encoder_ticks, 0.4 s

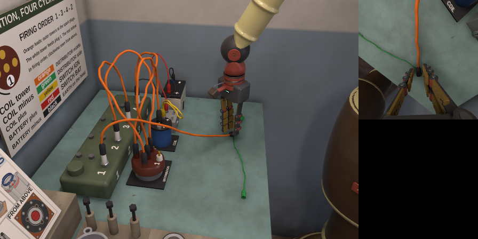R joints 57 11 54 88 -7 29 130, 281 -409 846, -7 0 -100, 0 -100 0, 26. Torso joints 268. Base. Camera 969 184 1471, -51 -65 -55, -78 62 0
2693,2174,2666,3046,1970,2379,3522,26,268,0,0,2048

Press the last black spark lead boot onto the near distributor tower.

2693,2194,2677,3035,1963,2358,3526,26,268,0,0,2048
